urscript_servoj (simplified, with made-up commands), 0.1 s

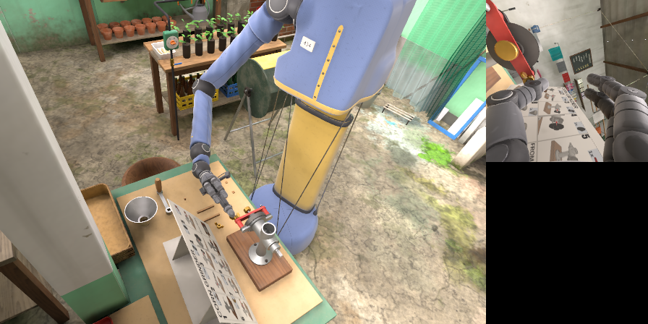R joints 23 31 -51 96 -3 28 61, 766 81 1099, 40 86 31, 23 -42 88, 68, tips 0 -45 176, 15 45 178, -15 45 178. Torso joints 919. Base. Camera 1257 466 1964, -57 -39 -72, -64 76 9
servoj([0.4009, 0.5465, -0.8951, 1.6766, -0.0476, 0.4837, 1.0716])
rq_move(142)
set_thumb([0.000, -0.045, 0.176])
set_index([0.015, 0.045, 0.178])
set_middle([-0.015, 0.045, 0.178])
set_torso([0.919])
set_base([0.000, 0.000, 0.0000])

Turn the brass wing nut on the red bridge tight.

servoj([0.4053, 0.5342, -0.8994, 1.6308, -0.0487, 0.5145, 1.0584])
rq_move(143)
set_thumb([0.000, -0.044, 0.176])
set_index([0.015, 0.046, 0.178])
set_base([0.000, 0.000, -0.0001])
